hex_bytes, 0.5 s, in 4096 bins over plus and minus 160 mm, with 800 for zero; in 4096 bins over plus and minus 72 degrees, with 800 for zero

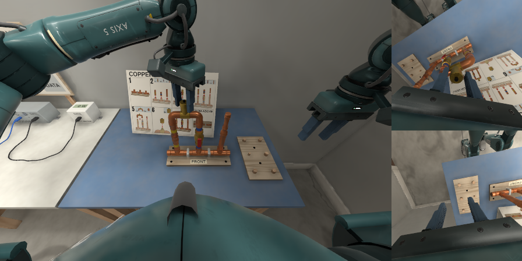R 326 267 241, -2 100 -2, -100 -2 -5, 52. L -34 225 323, 0 100 0, -76 0 65, 38. Base. Head -4 46. Camera 502, 0 72 69, 100 0 0

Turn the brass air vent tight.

80080080080080080087D7FF8008007FD8081B1A88800800800800800
